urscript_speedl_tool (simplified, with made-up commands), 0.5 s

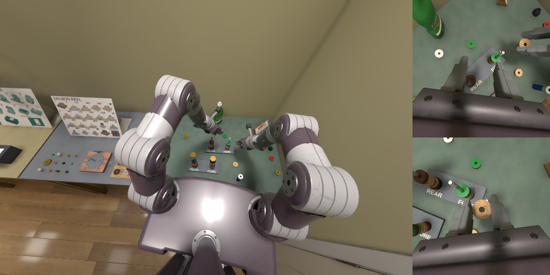R 215 757 428, -21 84 50, 91 -1 41, 33. L 74 680 470, 47 82 33, 57 0 -82, 47. Base. Camera 915, 0 86 52, 100 0 0

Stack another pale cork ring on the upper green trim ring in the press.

right: speedl(in_tool([0.069, -0.080, -0.019, 0.01, -0.02, 0.00]), a=5)
right: rq_move(182)
left: speedl(in_tool([-0.001, -0.001, -0.001, -0.01, 0.00, 0.01]), a=5)
left: rq_move(129)
set_base([0.000, 0.000, 0.000])
